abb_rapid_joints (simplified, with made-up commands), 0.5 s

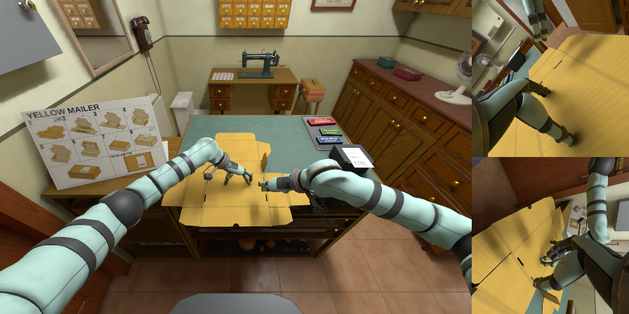R joints 42 57 -46 122 71 -63 -12, 449 -128 92, 51 -8 -86, 8 100 -4, 47, tips 13 9 105, 18 69 105, 4 69 105. L joints 59 19 -46 59 103 -76 -33, 532 -7 13, 0 -3 -100, -4 100 -3, 81, tips 13 10 103, 18 -88 105, 4 -90 105. Torso joints 293. Base. Head 0 40. Camera 114 1 566, 72 0 -70, 0 -100 0
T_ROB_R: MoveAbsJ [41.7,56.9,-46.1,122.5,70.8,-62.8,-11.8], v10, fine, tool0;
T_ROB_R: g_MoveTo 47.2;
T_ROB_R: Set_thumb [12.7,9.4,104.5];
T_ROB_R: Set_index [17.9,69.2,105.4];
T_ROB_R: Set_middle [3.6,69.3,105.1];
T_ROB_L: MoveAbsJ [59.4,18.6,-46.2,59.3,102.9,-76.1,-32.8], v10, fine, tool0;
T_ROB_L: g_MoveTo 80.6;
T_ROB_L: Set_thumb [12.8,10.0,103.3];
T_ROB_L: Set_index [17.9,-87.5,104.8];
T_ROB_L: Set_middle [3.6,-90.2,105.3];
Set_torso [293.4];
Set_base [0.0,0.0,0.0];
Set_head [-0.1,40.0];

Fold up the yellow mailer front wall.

T_ROB_R: MoveAbsJ [38.9,55.6,-52.4,134.2,58.7,-71.7,-10.5], v150, fine, tool0;
T_ROB_R: g_MoveTo 44.6;
T_ROB_R: Set_thumb [12.8,11.0,104.6];
T_ROB_R: Set_index [17.9,67.8,105.4];
T_ROB_R: Set_middle [3.6,68.0,105.1];
T_ROB_L: MoveAbsJ [59.7,17.6,-46.9,57.2,102.3,-76.2,-33.0], v20, fine, tool0;
T_ROB_L: g_MoveTo 71.5;
T_ROB_L: Set_thumb [12.7,3.6,105.3];
T_ROB_L: Set_index [18.0,-88.9,104.0];
T_ROB_L: Set_middle [2.6,-86.1,107.3];
Set_head [0.0,39.9];
